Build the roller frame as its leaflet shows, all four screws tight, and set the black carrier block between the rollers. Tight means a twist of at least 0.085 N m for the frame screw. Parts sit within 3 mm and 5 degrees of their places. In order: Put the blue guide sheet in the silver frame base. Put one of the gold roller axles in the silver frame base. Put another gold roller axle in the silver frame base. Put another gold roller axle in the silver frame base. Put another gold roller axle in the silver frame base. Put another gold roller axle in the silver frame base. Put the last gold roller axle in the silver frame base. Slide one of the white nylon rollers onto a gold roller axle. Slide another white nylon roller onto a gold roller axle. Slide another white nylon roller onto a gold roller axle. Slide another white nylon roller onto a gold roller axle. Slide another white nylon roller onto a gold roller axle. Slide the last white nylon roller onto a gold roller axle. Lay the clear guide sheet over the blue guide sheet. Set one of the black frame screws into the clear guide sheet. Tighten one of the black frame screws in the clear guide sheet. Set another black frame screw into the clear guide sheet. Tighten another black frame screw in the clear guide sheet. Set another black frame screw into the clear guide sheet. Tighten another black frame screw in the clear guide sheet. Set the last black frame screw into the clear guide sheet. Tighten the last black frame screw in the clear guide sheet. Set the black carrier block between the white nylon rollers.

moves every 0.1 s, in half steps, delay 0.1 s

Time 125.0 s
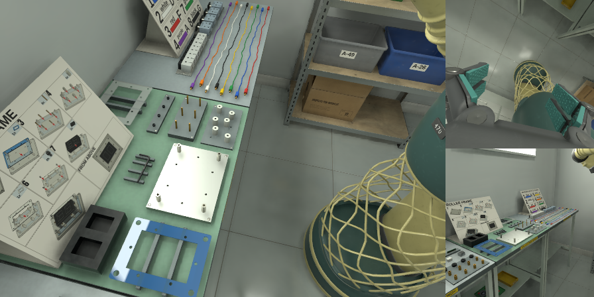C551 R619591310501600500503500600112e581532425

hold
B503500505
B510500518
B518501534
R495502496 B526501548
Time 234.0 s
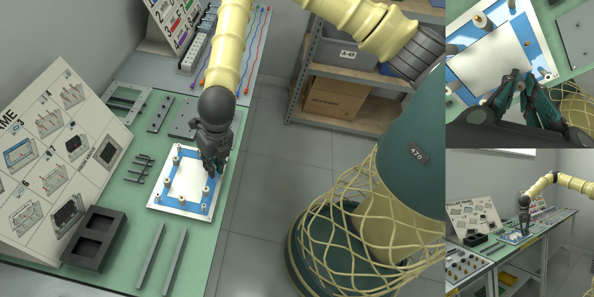C551 R502667366501600500585499553014e528570477

hold
hold
R501500498500500500516
hold
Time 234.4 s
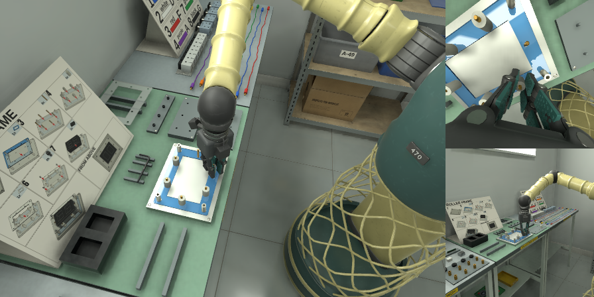C551 R502667366501600500585499553014e528570477

hold
hold
hold
hold
R500484500
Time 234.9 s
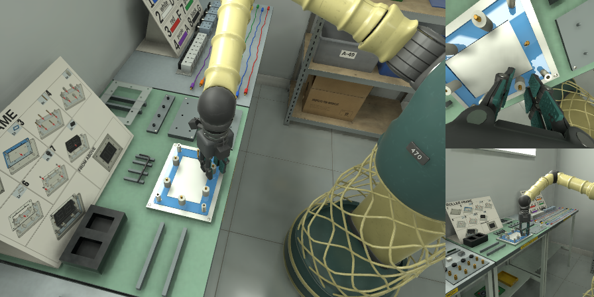C551 R502667366501600500585499553030e528570477

R501468503e507494509
R504452511500496500500e515490522
R509446526500490500500e522488534
R516464555500480500500
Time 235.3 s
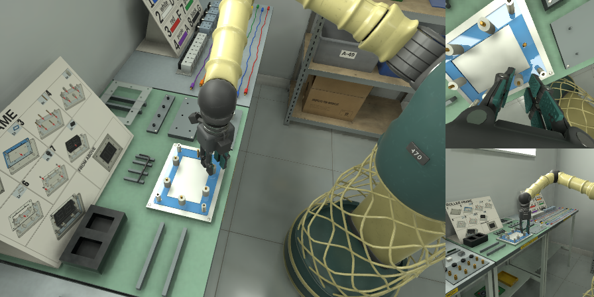C551 R503659368501600500584500555030e532568482

R520488580500468500500
R523500593500464500500
R524500595501464498500
R527500594503462499500
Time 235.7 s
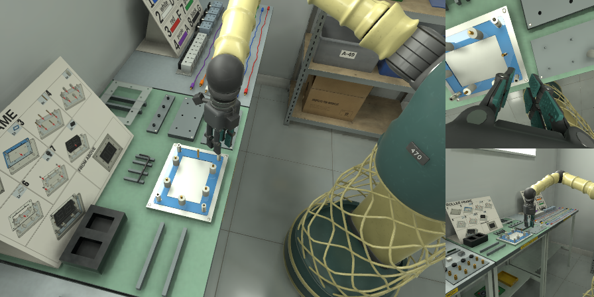C551 R507656386500600499569500573030e543573501

R527500594502462501500
R524500595502464501500
R524500595503464499500
R523500588501464498500
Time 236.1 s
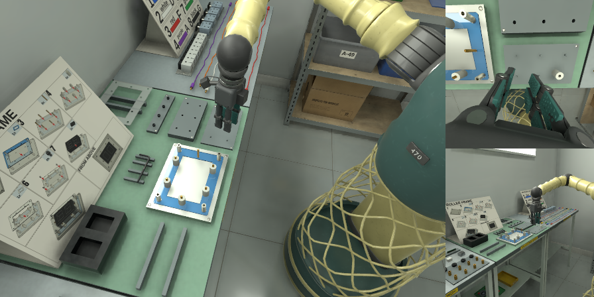C551 R512656404500600499549501587030e555579516

R521504581503466499500
R516514564503474499500
R510526542503484499500
R505530519
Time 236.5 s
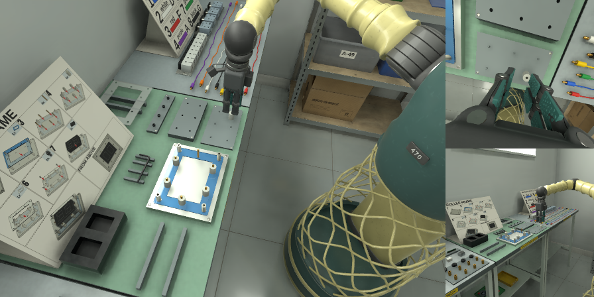C551 R517658423501600499524501597030e572591531

R504526506
R502514501500500500500
hold
hold
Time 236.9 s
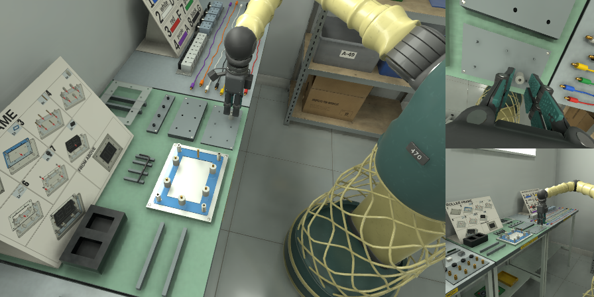C551 R517663425501600500523500597030e573593531

hold
R498514499
R498528499
R500530500
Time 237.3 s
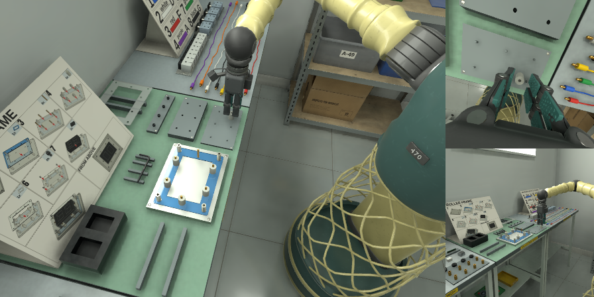C551 R517664425501600500523500597030e572593531

R500522500
R503512499
R501504498
hold
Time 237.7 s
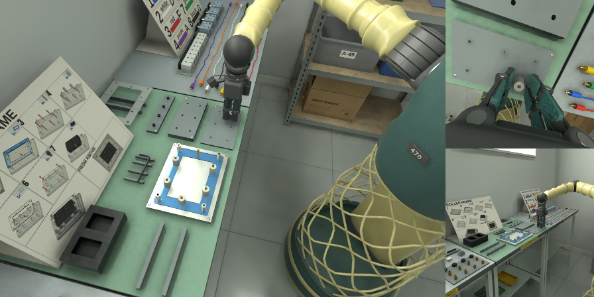C551 R517669425501600500523500597030e572593531

hold
R503498499500500500478
hold
hold
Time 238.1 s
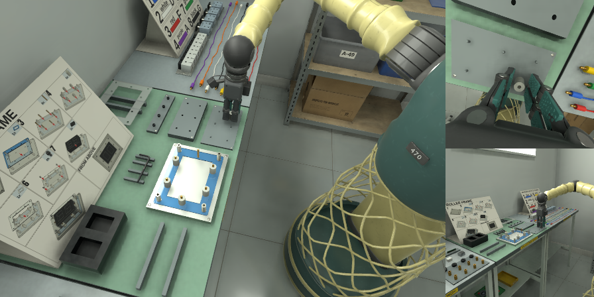C551 R517669425501600500523500597022e572593531

hold
hold
hold
R500486500500500500504
R500468500
